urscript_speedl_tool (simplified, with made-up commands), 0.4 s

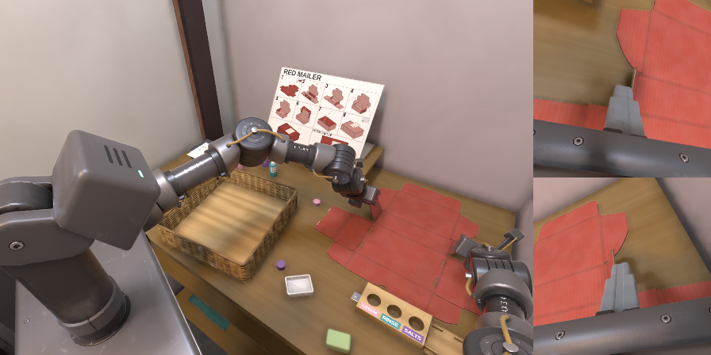R 544 678 508, 44 57 69, 76 17 -62, 0. L 305 679 710, 50 77 39, 76 -17 -62, 0. Base. Camera 751, -3 62 78, 100 5 0

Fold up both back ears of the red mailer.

right: speedl(in_tool([-0.037, -0.125, 0.029, 0.04, -0.01, 0.07]), a=5)
right: rq_move(255)
left: speedl(in_tool([-0.027, 0.125, 0.035, -0.07, 0.00, -0.05]), a=5)
left: rq_move(252)
set_base([0.000, 0.000, 0.000])
